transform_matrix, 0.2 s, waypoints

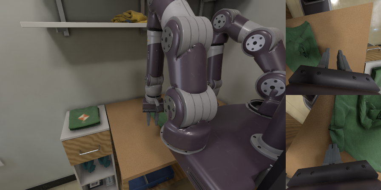R 285 -148 847, 0 0 -100, 61 79 -1, 2. L 291 179 911, 0 0 -100, 34 94 0, 27. Base. Camera -170 399 1322, 83 -31 -46, -35 -94 0
right matrix: -0.791 0.611 -0.005 0.285 0.611 0.791 -0.004 -0.148 0.001 -0.006 -1.000 0.847; gripper: 0.002
left matrix: -0.942 0.335 0.003 0.291 0.335 0.942 0.001 0.179 -0.003 0.002 -1.000 0.911; gripper: 0.027
base: 0.000 0.000 0.000

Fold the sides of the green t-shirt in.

right matrix: -0.869 0.495 -0.005 0.285 0.495 0.869 -0.005 -0.136 0.002 -0.007 -1.000 0.856; gripper: 0.000
left matrix: -0.942 0.336 0.003 0.291 0.336 0.942 0.000 0.179 -0.002 0.001 -1.000 0.911
